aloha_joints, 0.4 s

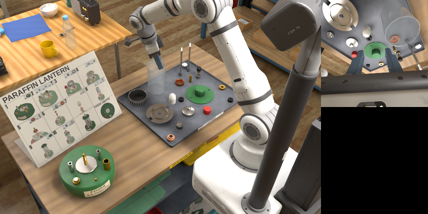R joints -5 33 92 -16 67 133, 597 -8 209, -17 -27 -95, 87 -50 -1, 44. Torso joints 559. Base. Camera -321 721 1074, 56 -45 -69, -63 -78 0
[-0.090, 0.581, 1.600, -0.278, 1.171, 2.319, 0.40, 0.559, 0.000, 0.000, 0.000]

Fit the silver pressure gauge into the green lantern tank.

[0.078, 0.697, 1.376, -0.233, 1.305, 2.418, 0.40, 0.559, 0.000, 0.000, 0.000]
